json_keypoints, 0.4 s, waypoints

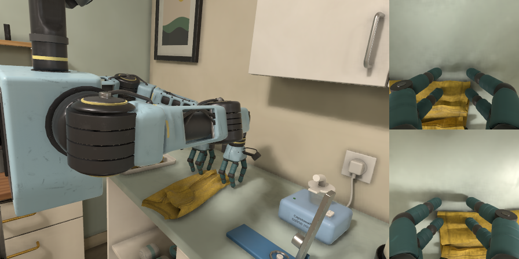R 604 -32 900, 2 0 -100, -97 -22 -2, 36, tips 18 -26 131, 19 26 131, -19 26 131, -19 -26 131. L 572 106 899, 0 -1 -100, 97 23 0, 36, tips 18 26 131, 19 -26 131, -19 -26 131, -19 26 131. Base. Camera -47 -575 1288, 62 74 -25, 78 -63 8
{"right": {"points": [601.2, -31.7, 1020.0, 630.8, -25.5, 900.6, 576.4, -37.9, 899.5], "thumb": [18.4, -26.3, 131.2], "index": [18.6, 25.7, 131.0], "middle": [-18.6, 26.0, 131.3], "ring": [-18.6, -25.6, 131.4]}, "left": {"points": [571.9, 106.4, 1019.4, 599.5, 112.1, 899.4, 545.2, 99.2, 899.3], "thumb": [18.4, 25.9, 130.9], "index": [18.6, -26.2, 130.8], "middle": [-18.6, -25.8, 131.0], "ring": [-18.6, 26.0, 131.1]}, "base": [0.0, 0.0, 0.000]}

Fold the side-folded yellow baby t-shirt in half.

{"right": {"points": [600.8, -31.3, 1017.1, 630.4, -25.1, 897.7, 576.2, -37.5, 896.5], "thumb": [18.4, -26.4, 131.2], "index": [18.6, 25.8, 131.0], "middle": [-18.6, 25.9, 131.2], "ring": [-18.6, -25.7, 131.3]}, "left": {"points": [571.7, 106.4, 1015.0, 599.2, 112.1, 895.1, 545.2, 99.2, 895.0], "thumb": [18.4, 26.0, 130.9], "index": [18.6, -26.3, 130.7], "middle": [-18.6, -26.0, 131.0], "ring": [-18.6, 25.6, 131.0]}}
